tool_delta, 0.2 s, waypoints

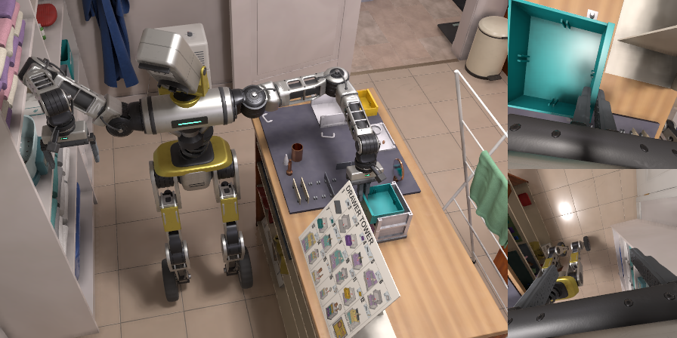R -506 1090 1063, 0 100 0, -98 0 -20, 110. L 357 1415 1201, 4 98 -20, -98 0 -22, 8. Base. Camera 1547, -1 73 69, 100 1 0

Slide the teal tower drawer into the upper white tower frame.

R500500500 L496494515500500500492
